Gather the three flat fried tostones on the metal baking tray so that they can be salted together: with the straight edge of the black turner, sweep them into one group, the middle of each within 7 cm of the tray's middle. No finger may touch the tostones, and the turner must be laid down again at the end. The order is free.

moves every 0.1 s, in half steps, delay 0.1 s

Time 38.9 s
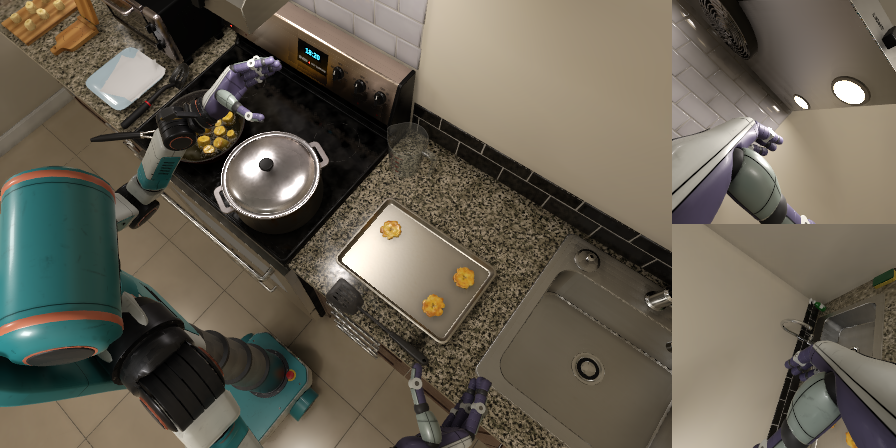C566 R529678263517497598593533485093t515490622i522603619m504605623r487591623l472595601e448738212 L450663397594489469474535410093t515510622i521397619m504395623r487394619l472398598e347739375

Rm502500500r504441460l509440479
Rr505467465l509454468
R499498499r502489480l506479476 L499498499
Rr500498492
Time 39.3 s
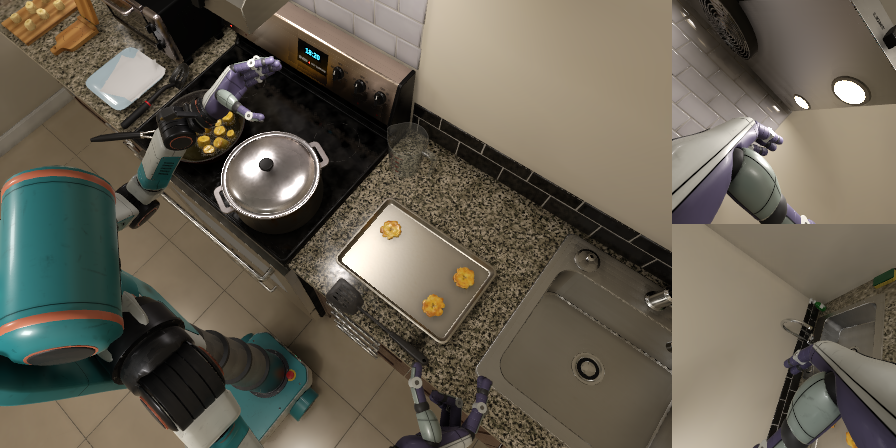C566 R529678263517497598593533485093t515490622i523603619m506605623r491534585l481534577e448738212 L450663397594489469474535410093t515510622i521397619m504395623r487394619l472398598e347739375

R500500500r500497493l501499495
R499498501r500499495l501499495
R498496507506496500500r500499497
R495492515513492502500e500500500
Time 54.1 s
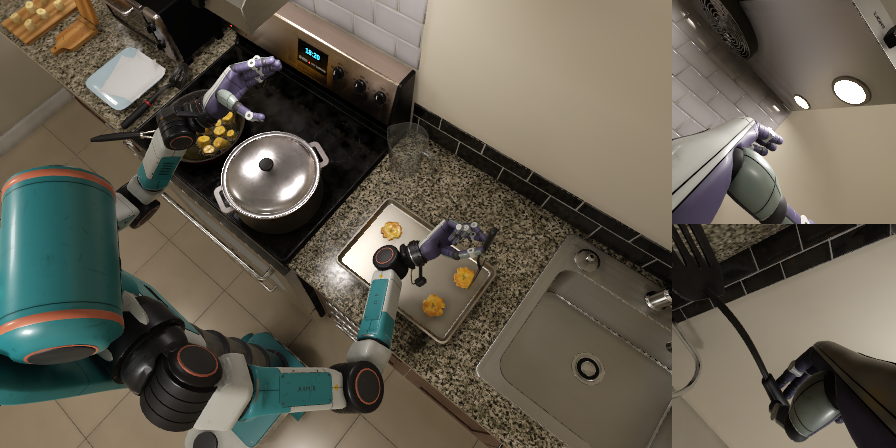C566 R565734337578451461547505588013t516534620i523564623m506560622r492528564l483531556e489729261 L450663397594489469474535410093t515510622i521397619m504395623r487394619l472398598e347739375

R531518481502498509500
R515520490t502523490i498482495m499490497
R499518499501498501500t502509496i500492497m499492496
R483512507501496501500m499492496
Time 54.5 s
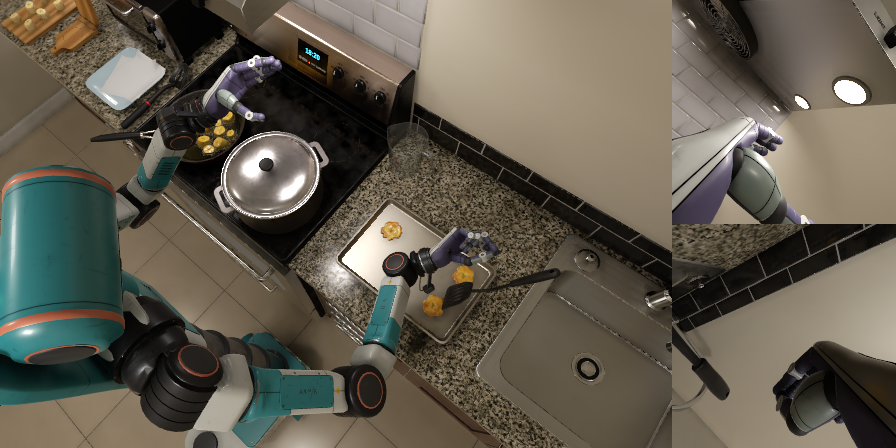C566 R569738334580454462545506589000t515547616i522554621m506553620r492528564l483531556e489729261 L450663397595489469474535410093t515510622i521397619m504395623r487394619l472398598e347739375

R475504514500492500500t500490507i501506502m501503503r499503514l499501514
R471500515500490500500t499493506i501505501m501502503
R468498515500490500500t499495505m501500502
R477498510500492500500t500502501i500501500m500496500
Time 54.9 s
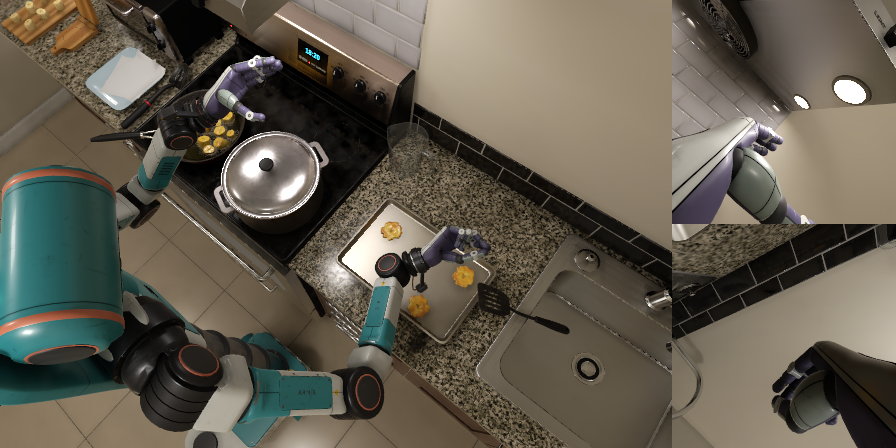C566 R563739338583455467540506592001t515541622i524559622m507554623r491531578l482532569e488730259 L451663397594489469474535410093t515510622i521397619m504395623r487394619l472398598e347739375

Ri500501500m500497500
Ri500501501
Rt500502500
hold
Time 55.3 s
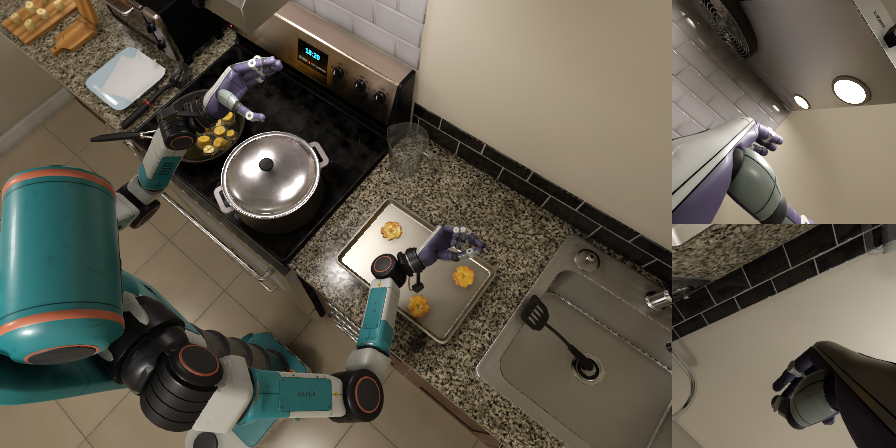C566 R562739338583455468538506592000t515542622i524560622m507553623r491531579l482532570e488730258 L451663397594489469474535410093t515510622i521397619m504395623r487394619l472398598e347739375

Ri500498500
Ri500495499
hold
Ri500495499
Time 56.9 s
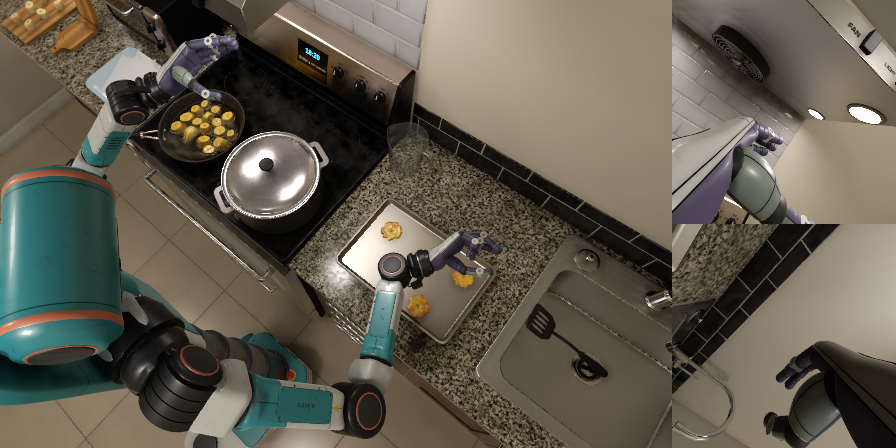C566 R569739329590491458541493591040t515520622i524575624m507575623r491531579l482532570e489728251 L426658410596506474474536411093t515510622i521397619m504395623r487394619l472398598e315720383

R523494472525504526500 L450486513502498509500
R522494470525504526500 L450488513504496510500
R522494470524502527500 L451488511505496509500e441454485
R523494469524502527500e514476471 L451486508504498507500e449462481
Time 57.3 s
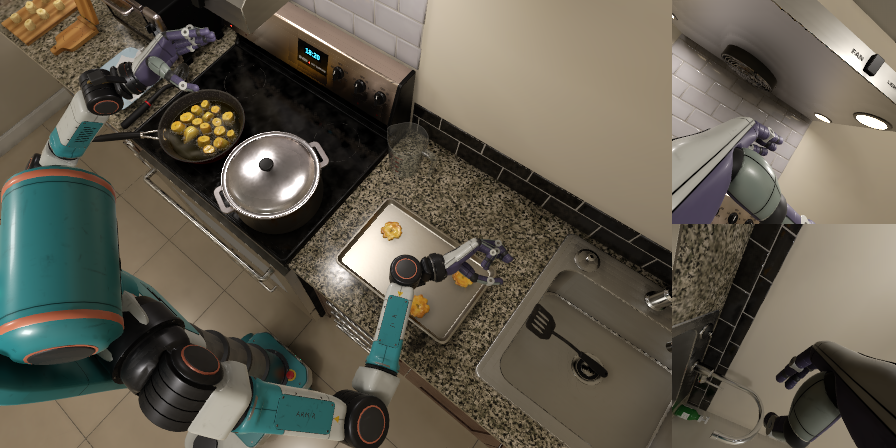C566 R574739323588518457546485588040t515520622i524575624m507575623r491531579l482532570e491725246 L415656413596513476473537411093t515510622i521397619m504395623r487394619l472398598e301710381

R523492469524502527500 L449484508502498509500
R524492470524504527500 L449486508504498510500
R523494472524504527500 L450486507505498509500
R524494470524502527500 L449486505504496507500
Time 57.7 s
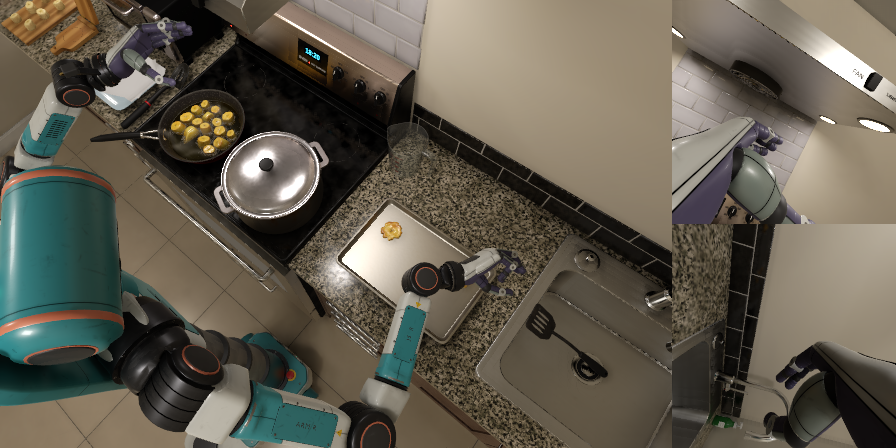C566 R579738317581543460552479583040t515520622i524575624m507575623r491531579l482532570e493720241 L404653415596520478472538412093t515510622i521397619m504395623r487394619l472398598e295707377

R526494469524502527500 L449486503502496509500
R526494469524504527500 L449486500502498509500
R524496470524504527500 L449484500505498509500
R524496470524502527500 L448484498505498509500
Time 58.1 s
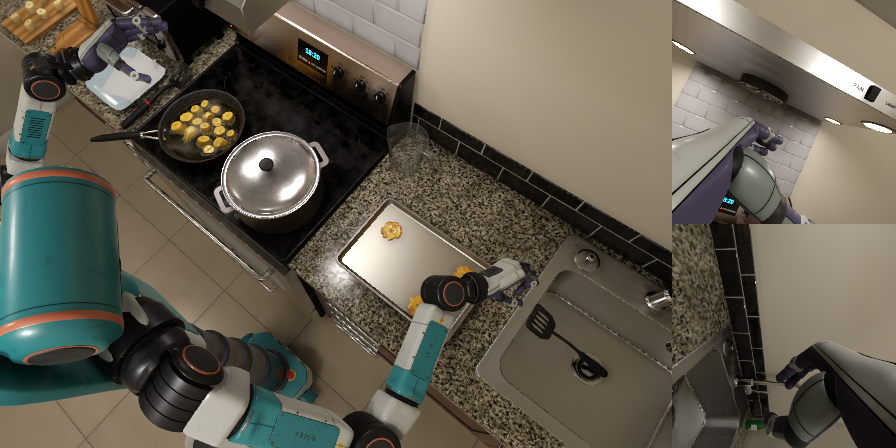C566 R585738311569565469558476578040t515520622i524575624m507575623r491531579l482532570e495715236 L392650415595527481472538412093t515510622i521397619m504395623r487394619l472398598e293709374

R524496470524502527500 L448486495502498509500
R526494469524504527500 L449484494502496509500
R526494469524504527500 L449484494502496509500
R524496470525502526500 L451484493504498507500
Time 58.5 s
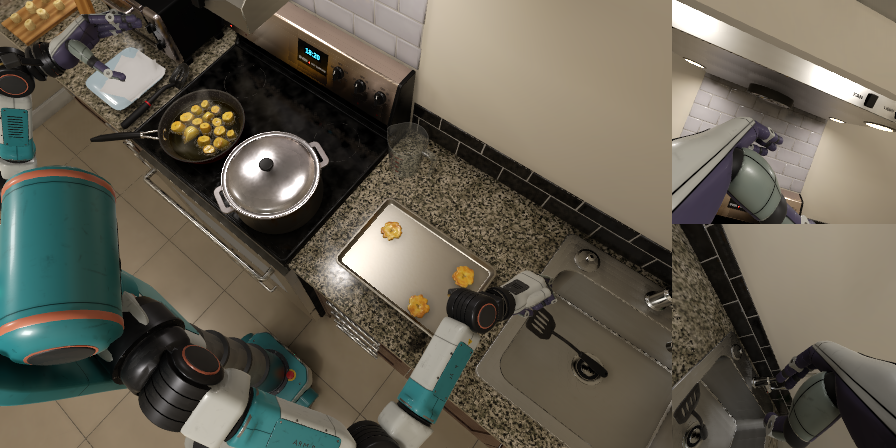C566 R590738304553583481565475572040t515520622i524575624m507575623r491531579l482532570e497709232 L381647415593533485472538412093t515510622i521397619m504395623r487394619l472398598e292710372

R526496469525502526500 L450486491505498509500
R525496467524502527500 L448484487504498510500
R526494469524504527500 L451484487502498509500
R523498472521504524500 L458486492504498507500
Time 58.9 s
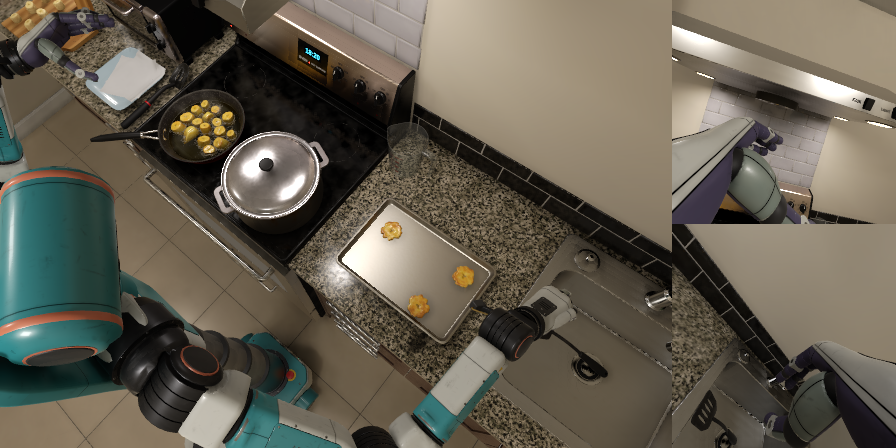C566 R595738298535594497572476565040t515520622i524575624m507575623r491531579l482532570e499704231 L369644412591540488471539413093t515510622i521397619m504395623r487394619l472398598e291709371

R518498476517502519500 L464488492502498506500
R511498485512500513500 L478492493
R505498493507500507500
R504500496504502504500
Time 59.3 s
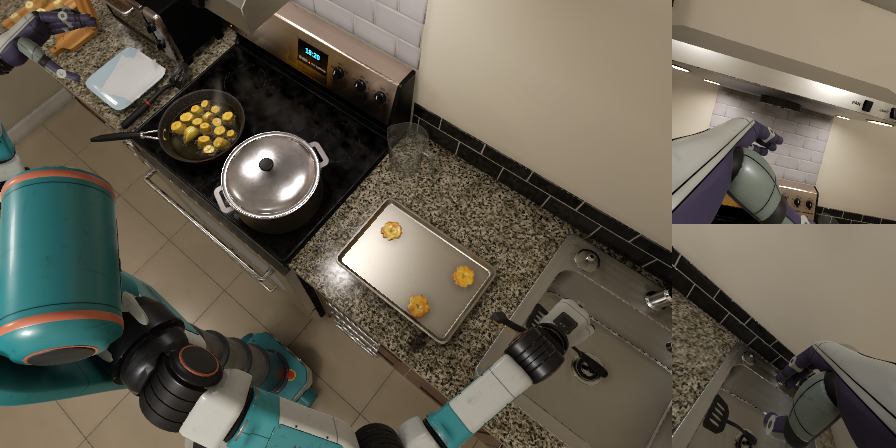C566 R597738295524597506575477563040t515520622i524575624m507575623r491531579l482532570e500703232 L364643411590542489471539413093t515510622i521397619m504395623r487394619l472398598e291709371

R503500497503500503500
R501500499501500501500
hold
hold
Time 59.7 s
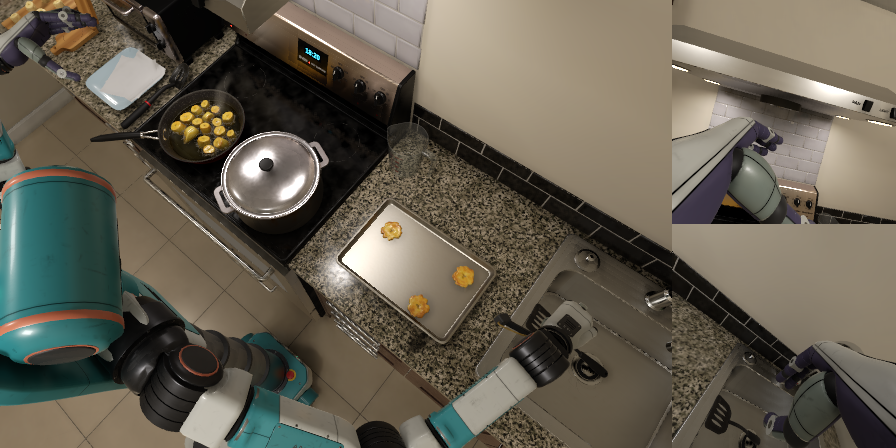C566 R598738295523597507575478562040t515520622i524575624m507575623r491531579l482532570e501703232 L364643411590542489471539413093t515510622i521397619m504395623r487394619l472398598e291709372

hold
hold
hold
R499500499
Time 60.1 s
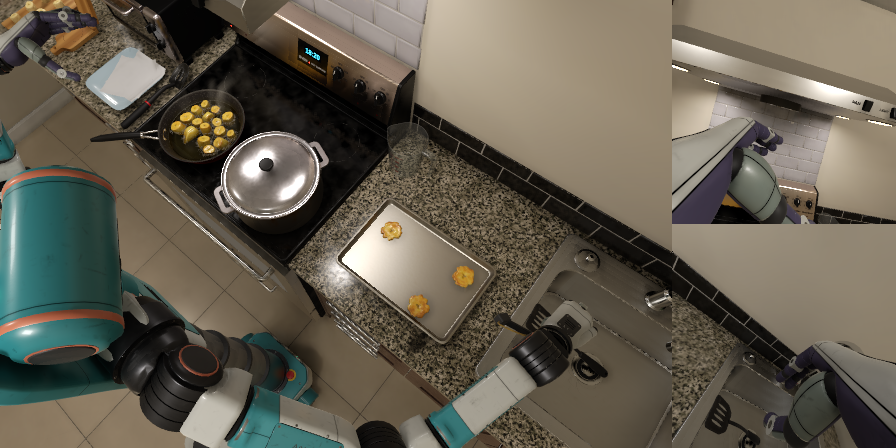C566 R598738295523597507575478562040t515520622i524575624m507575623r491531579l482532570e501703232 L364643411590542489471539413093t515510622i521397619m504395623r487394619l472398598e291709372

hold
hold
hold
hold
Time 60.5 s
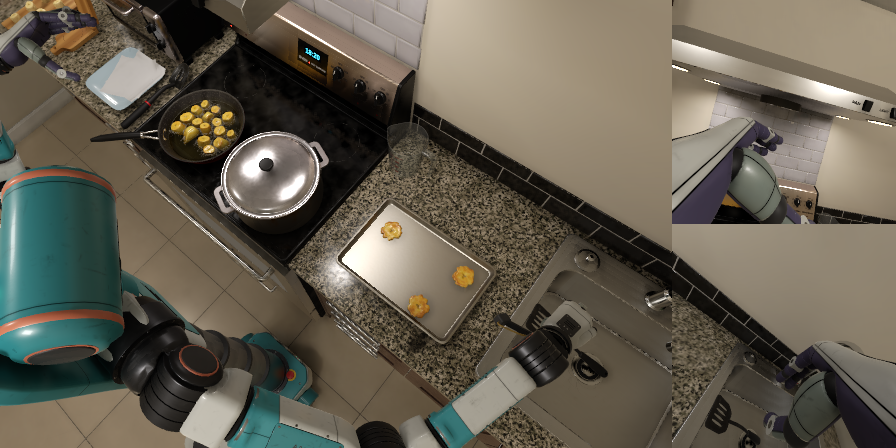C566 R598738295523597507575478562040t515520622i524575624m507575623r491531579l482532570e500703232 L364643411590542489471539413093t515510622i521397619m504395623r487394619l472398598e291709372

hold
hold
hold
L499498499
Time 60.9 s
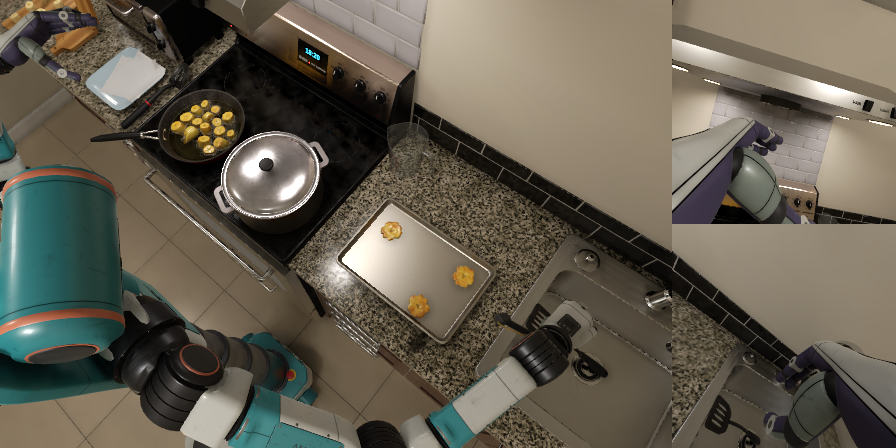C566 R598738294523597507575478562040t515520622i524575624m507575623r491531579l482532570e500703232 L365643411590542489471539413093t515510622i521397619m504395623r487394619l472398598e291709372

R499498499
hold
hold
R500500503
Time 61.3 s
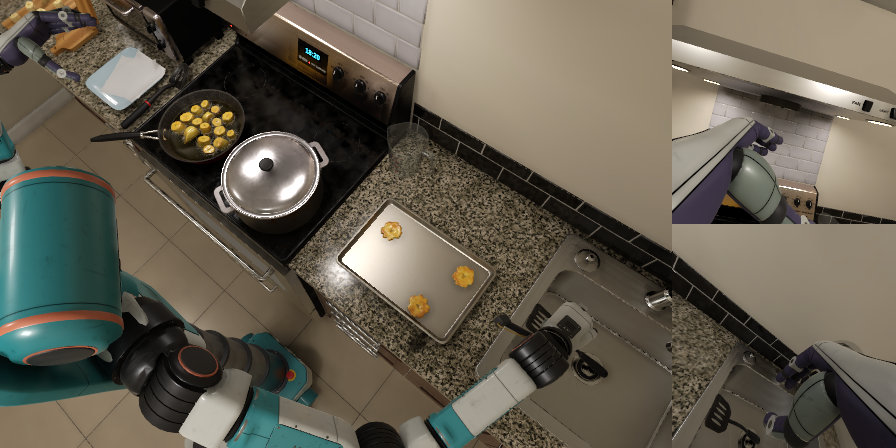C566 R598738294523597507575478562040t515520622i524575624m507575623r491531579l482532570e500703232 L365643411590542489471539413093t515510622i521397619m504395623r487394619l472398598e291709372

hold
hold
L499500499
hold
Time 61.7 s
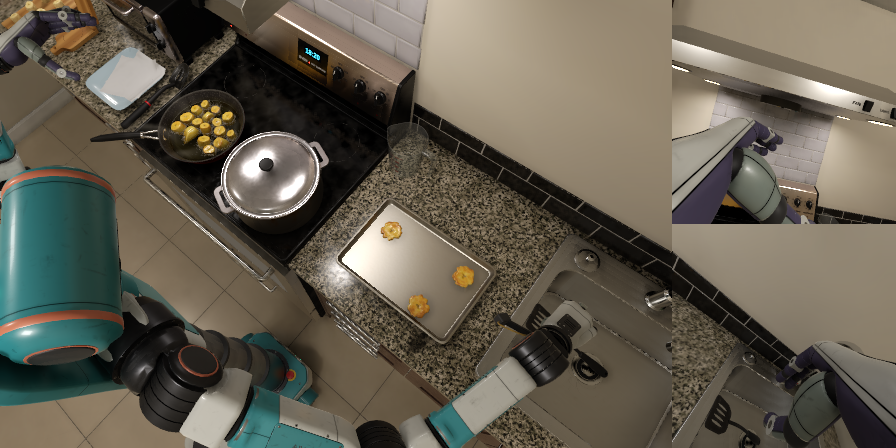C566 R598738295523597507575478562040t515520622i524575624m507575623r491531579l482532570e500703232 L364643411590542489471539413093t515510622i521397619m504395623r487394619l472398598e291709372

hold
hold
hold
hold
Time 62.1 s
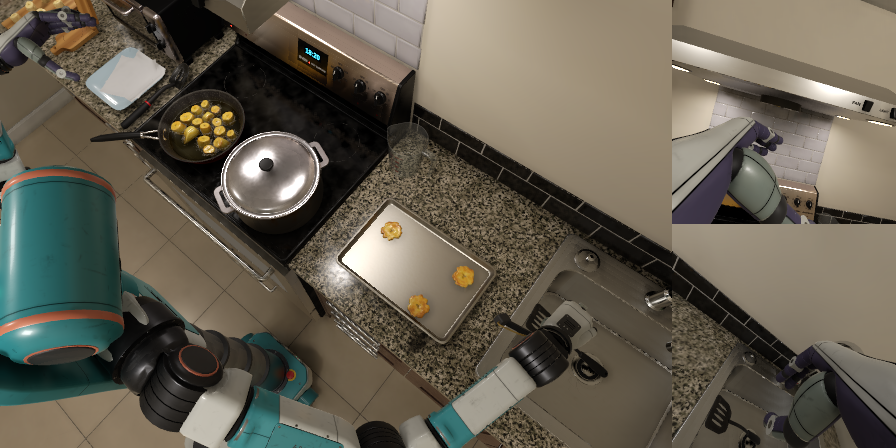C566 R598738295523597507575478562040t515520622i524575624m507575623r491531579l482532570e500703232 L364643411590542489471539413093t515510622i521397619m504395623r487394619l472398598e291709372

hold
hold
hold
hold
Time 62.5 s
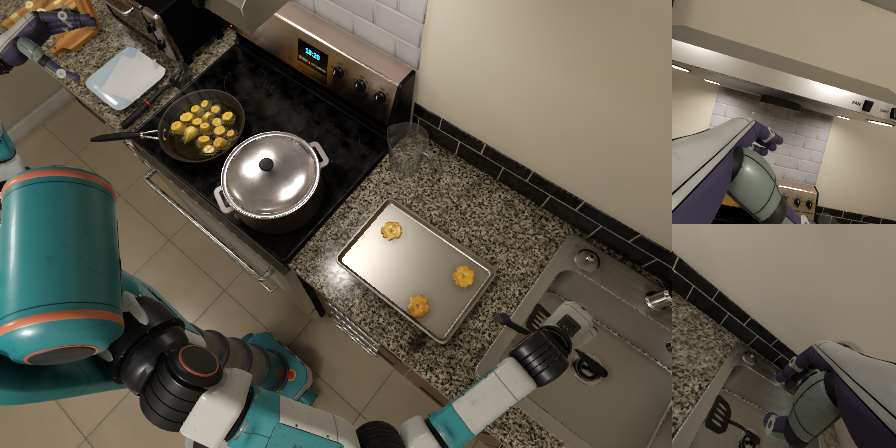C566 R598738295523597507575478562040t515520622i524575624m507575623r491531579l482532570e500703232 L364643411590542489471539413093t515510622i521397619m504395623r487394619l472398598e291709372

hold
hold
hold
L497498497
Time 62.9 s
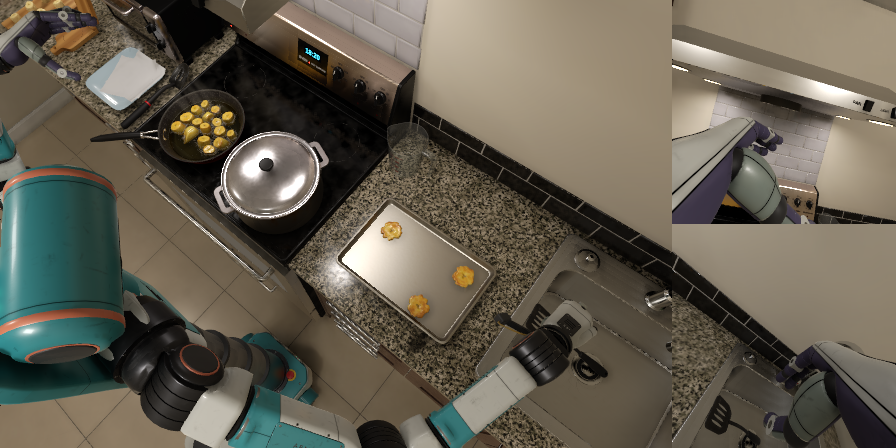C566 R598738295523597507575478562040t515520622i524575624m507575623r491531579l482532570e501703232 L364643411590542489471539413093t515510622i521397619m504395623r487394619l472398598e291709371

R499498499
R501500499
hold
hold
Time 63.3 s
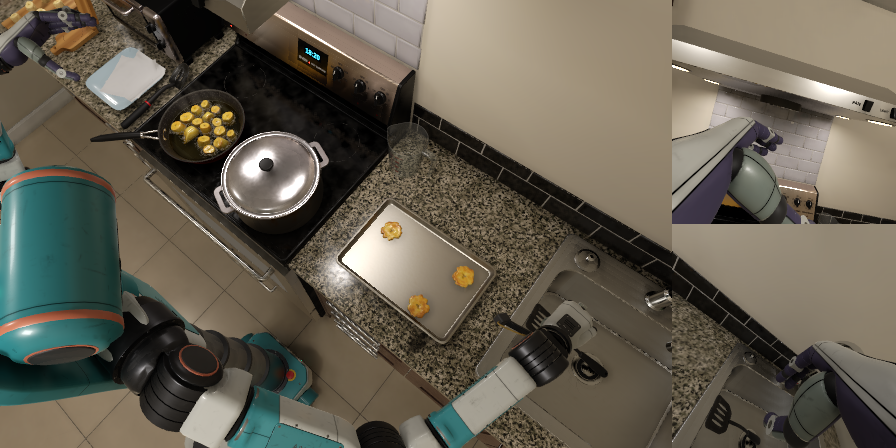C566 R598738295523597507575478562040t515520622i524575624m507575623r491531579l482532570e500703232 L365643411590542489471539413093t515510622i521397619m504395623r487394619l472398598e291709371

hold
hold
R500500503
hold
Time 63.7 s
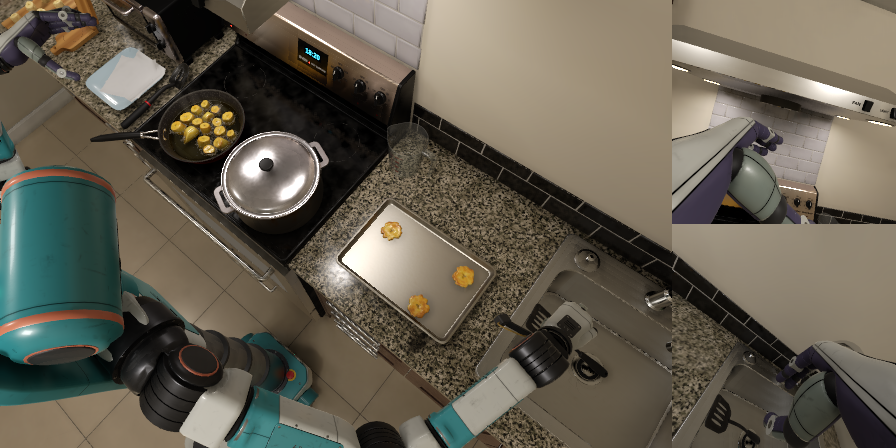C566 R598738295523597507575478562040t515520622i524575624m507575623r491531579l482532570e500703232 L364643411590542489471539413093t515510622i521397619m504395623r487394619l472398598e291709372

L499500499
hold
R500498500
L500502500
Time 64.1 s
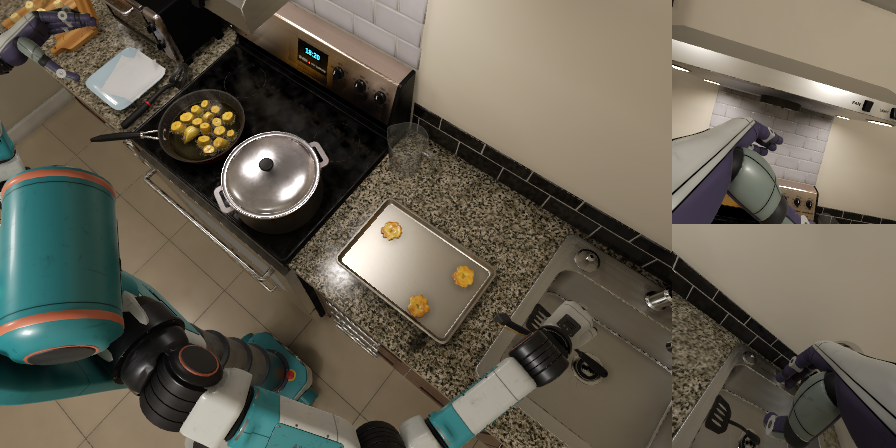C566 R598738295523597507575478562040t515520622i524575624m507575623r491531579l482532570e501703232 L364643411590542489471539413093t515510622i521397619m504395623r487394619l472398598e291709372

L500504500
Re500500494 L500506500e500504503
L499508499e501508504
L499510499e504512504
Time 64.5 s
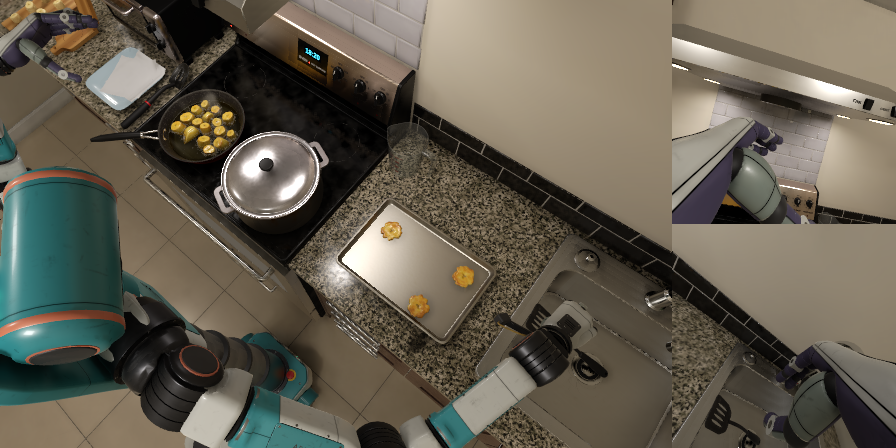C566 R598738295523597507575478562040t515520622i524575624m507575623r491531579l482532570e501703232 L364644411590542489471539413093t515510622i521397619m504395623r487394619l472398598e291710372

Re500508497 L500512500e504514504
Re500510497 L500514500e504516504
R499498499e501512499 L499516499e504518504
Re501514499 L497518497e504522504
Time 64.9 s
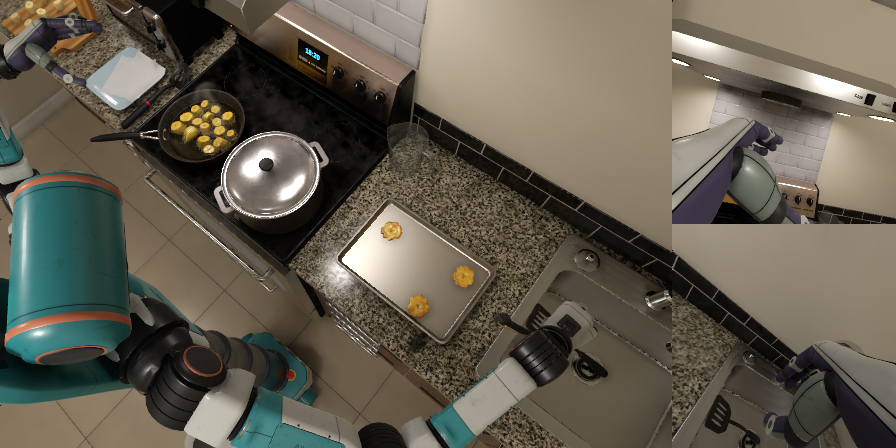C566 R598738294523597507576478562040t515520622i524575624m507575623r491531579l482532570e501705231 L365647411590542489471539413093t515510622i521397619m504395623r487394619l472398598e292714373

R500498500e503514497 L499522499e504524504
R500498503e501516499 L500524503e505526503
Re503518500 L499526501e505528503
Re503520500 L499528499e504530504
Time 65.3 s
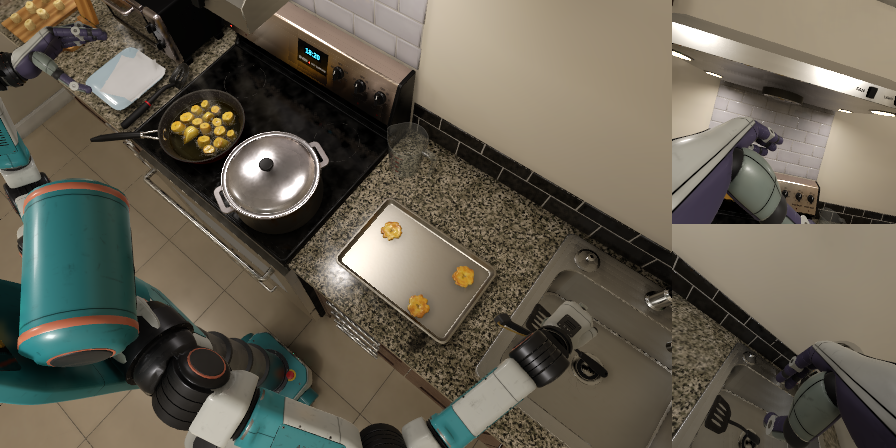C566 R598738295523597507575478562040t515520622i524575624m507575623r491531579l482532570e502709231 L364653411590542489471539413093t515510622i521397619m504395623r487394619l472398598e293720373

Re504520499 L499530499e504532504
Re504520499 L500532500e503532503
Re504520499 L501534499e503534503
Re504522499 L501534499e504536504
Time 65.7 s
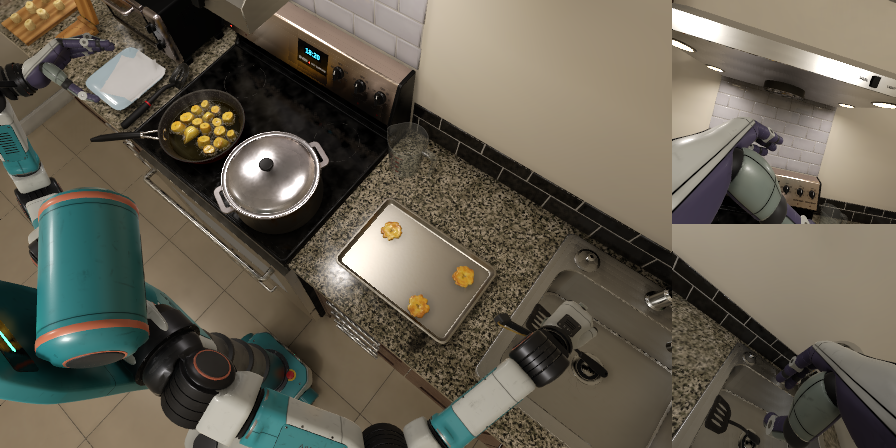C566 R598738295523597507575478562040t515520622i524575624m507575623r491531579l482532570e503713231 L365660411590542489471539413093t515510622i521397619m504395623r487394619l472398598e294728374

Re506524500 L500536500e505536506
Re505526503 L499538501e504538504
Re507526505 L499538499e504540504
Re507526505 L499540499e504540504
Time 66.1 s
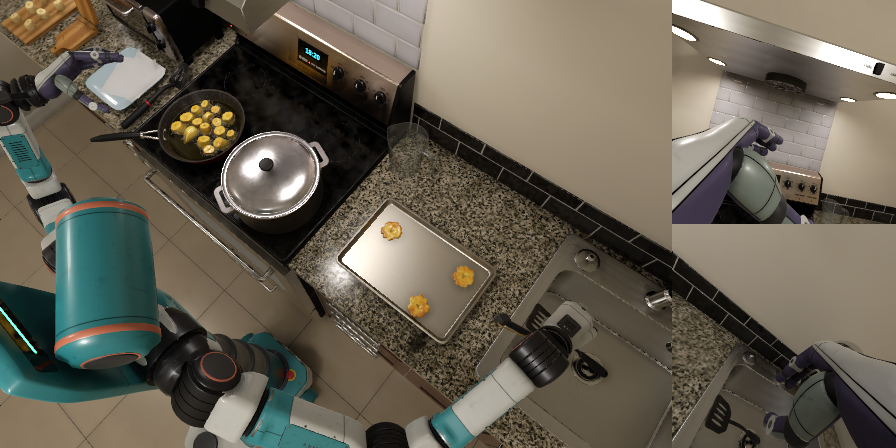C566 R598738294523597507575478562040t515520622i524575624m507575623r491531579l482532570e504719232 L365669411590542489471539413093t515510622i521397619m504395623r487394619l472398598e295737375

R500498500e508528506 L499542499e504542504
Re507530507 L500542500e504544504
Re507530507 L500542500e505544506
Re508530509 L500544500e505544506
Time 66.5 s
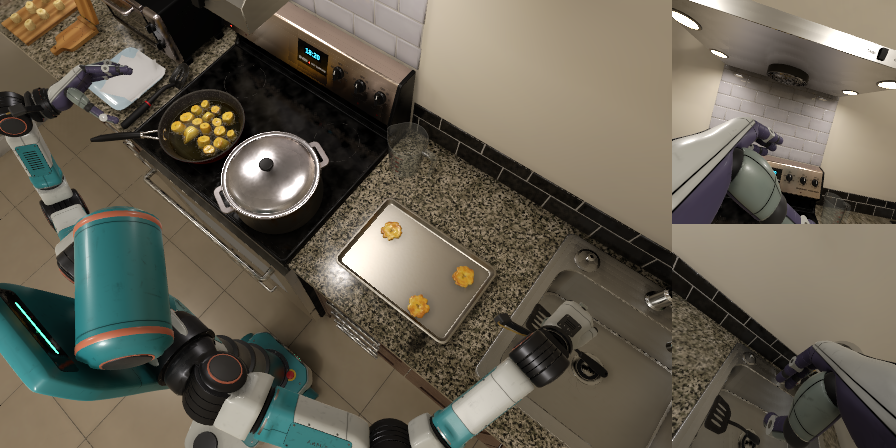C566 R598738295523597507575478562040t515520622i524575624m507575623r491531579l482532570e506725233 L365679412590542489471539413093t515510622i521397619m504395623r487394619l472398598e296747376

Re508530509 L499544499e505546503
Re508530509 L497544497e505546503
R500498500e508530512 L500546500e505546503
R500500500e508530512 L503548503e505546503
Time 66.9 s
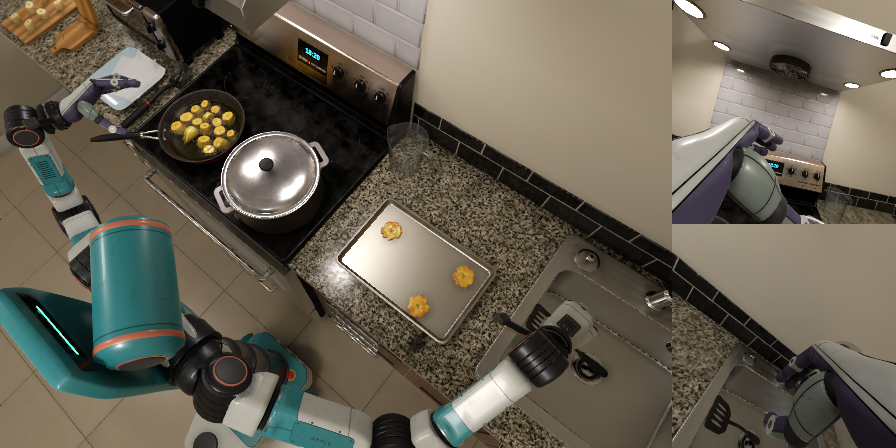C566 R598737295523597507575478562040t515520622i524575624m507575623r491531579l482532570e508732236 L364689411590542489471539413093t515510622i521397619m504395623r487394619l472398598e297758376

Re508528512 L501546501e507546505
R500498497e509528513 L499546499e507546505
Re509528516 L499546499e505546503
Re509528516 L500546500e505546503
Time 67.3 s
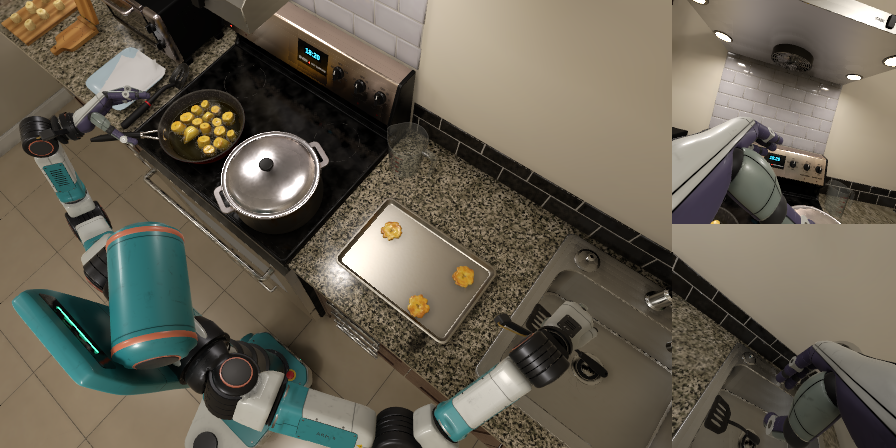C566 R598737294523597507575478562040t515520622i524575624m507575623r491531579l482532570e510738239 L365699411590542489471539413093t515510622i521397619m504395623r487394619l472398598e299768377

R500500503e510528518 L499546499e507546505
Re512528519 L499544499e507546505
Re510526518 L500544500e505544506
R499498499e510526518 L500544500e505544506
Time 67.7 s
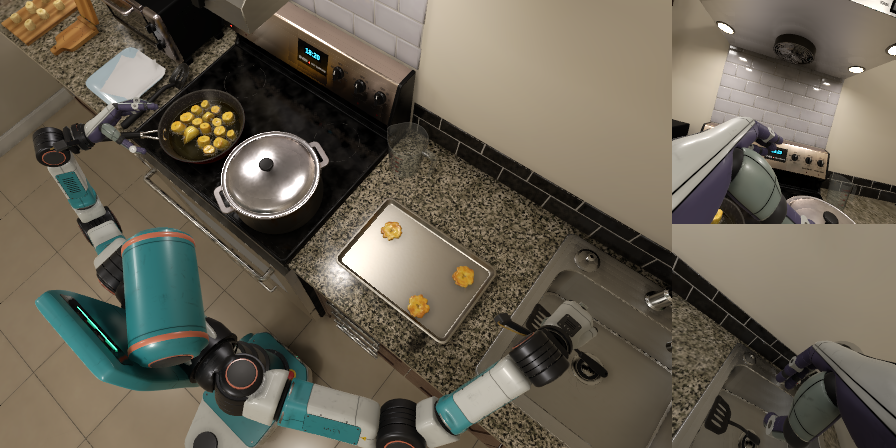C566 R598738295523597507575478562040t515520622i524575624m507575623r491531579l482532570e513744243 L365709412590542489471539413093t515510622i521397619m504395623r487394619l472398598e300779378

Re510526520 L499542499e505544506
Re510524520 L499542499e505542506
R500500500e510522520 L500540500e504540507
Re510522520 L500538500e505540509
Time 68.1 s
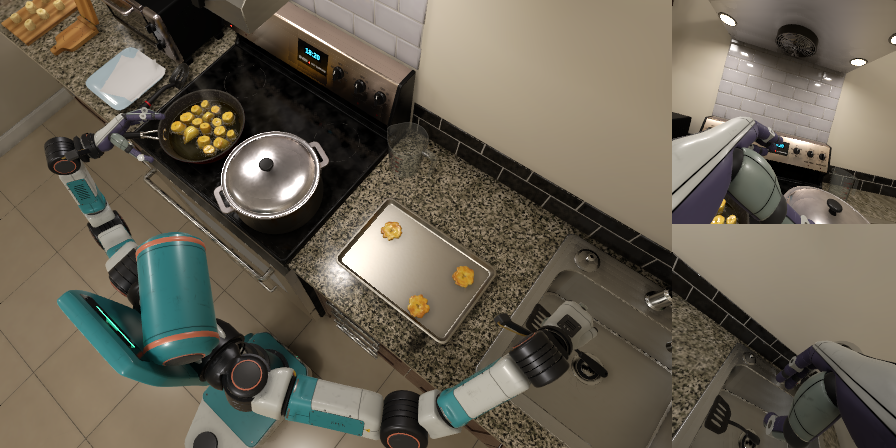C566 R598738295523597507575478562040t515520622i524575624m507575623r491531579l482532570e515749247 L365719411590542489471539413093t515510622i521397619m504395623r487394619l472398598e301789379

Re509522522 L500538500e505538509
Re509520522 L499538499e502536509
Re509518522 L499534499e502534509
R500500500e507516520 L499532499e505532509
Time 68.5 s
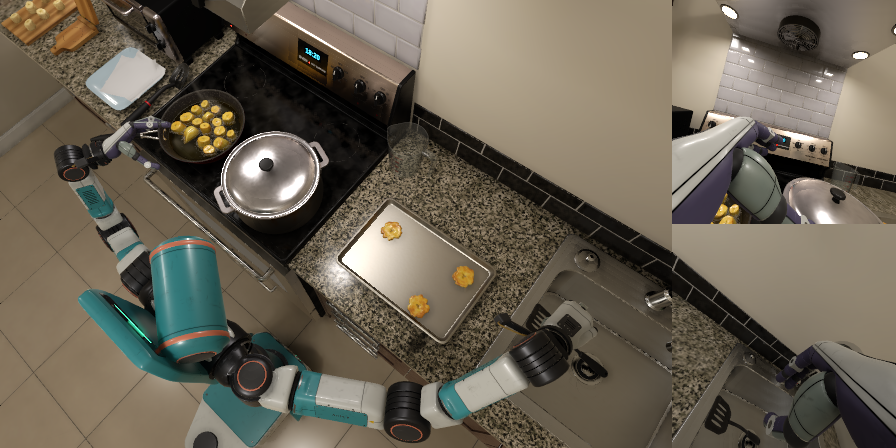C566 R598738295523597507575478562040t515520622i524575624m507575623r491531579l482532570e517753252 L365727412590542489471539413093t515510622i521397619m504395623r487394619l472398598e302798381

Re506512516 L499530499e505532506
Re505510514 L499530499e505530503
R500502503e505510514 L499530501e505528503
Re505510514 L499526501e505526506
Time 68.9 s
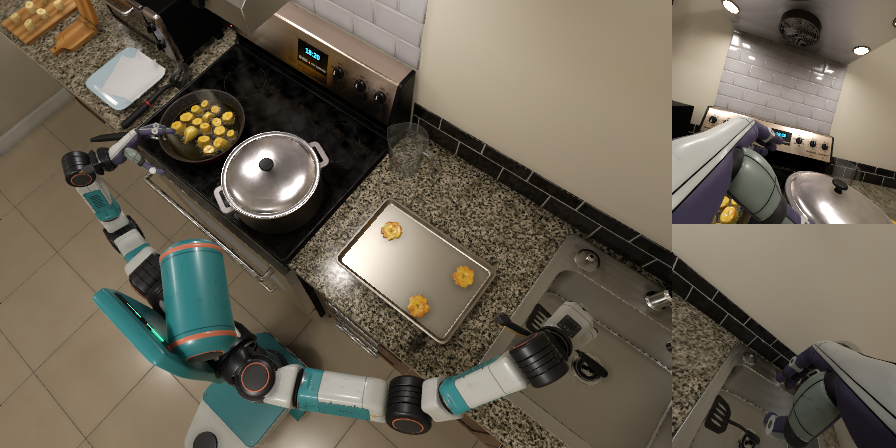C566 R598738295523597507575478562040t515520622i524575624m507575623r491531579l482532570e518755255 L365734412590542489471539413093t515510622i521397619m504395623r487394619l472398598e303805382

R500500500e503510513 L499524499e505524506
R500500500e503508513 L499522499e504522504
Re504506510 L500520500e503520503
L500518500e504518502
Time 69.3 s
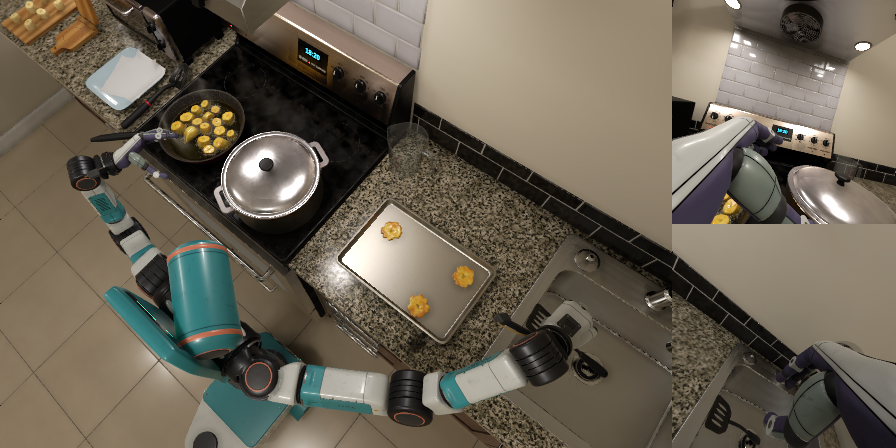C566 R598738295523597507575478562040t515520622i524575624m507575623r491531579l482532570e519757258 L365739412590542489471539413093t515510622i521397619m504395623r487394619l472398598e304810383

R500500497e502506506 L501514499e504514504
Re502506506 L500512497e504512504
R500502500 L499512499e504512502
L499508499e504510502
